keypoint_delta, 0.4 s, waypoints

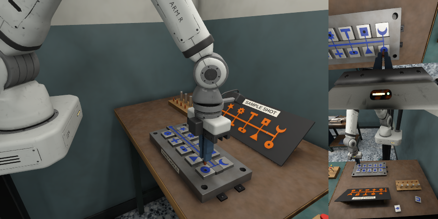R 96 312 411, 1 100 0, 44 0 -90, 6. Base. Camera 400, -2 40 92, 100 4 0

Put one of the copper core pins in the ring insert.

R500509497503501495497501506 B500500500
